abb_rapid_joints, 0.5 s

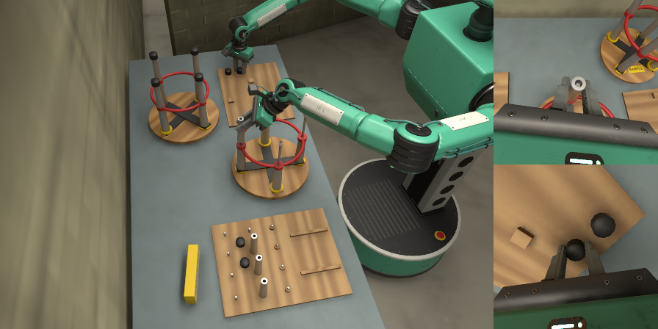R joints 88 65 -110 71 -84 69 -37, 609 -597 13, 0 0 -100, 67 -74 0, 29. L joints 102 12 -105 80 66 -51 -120, 767 -68 240, 65 -27 -71, -38 -92 0, 20. Torso joints 557. Base. Camera 1021 787 1172, -19 -59 -79, -95 30 0
T_ROB_R: MoveAbsJ [88.0,64.6,-109.9,70.5,-83.7,69.3,-37.4], vmax, fine, tool0;
T_ROB_R: g_MoveTo 29.0;
T_ROB_L: MoveAbsJ [102.4,12.1,-104.7,80.2,66.0,-51.0,-120.2], vmax, fine, tool0;
T_ROB_L: g_MoveTo 20.4;
Set_torso [557.0];
Set_base [0.0,0.0,0.0];

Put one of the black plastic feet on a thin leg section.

T_ROB_R: g_MoveTo 0.0;
T_ROB_L: MoveAbsJ [101.2,11.9,-106.0,80.3,64.2,-49.8,-118.7], vmax, fine, tool0;
T_ROB_L: g_MoveTo 0.0;
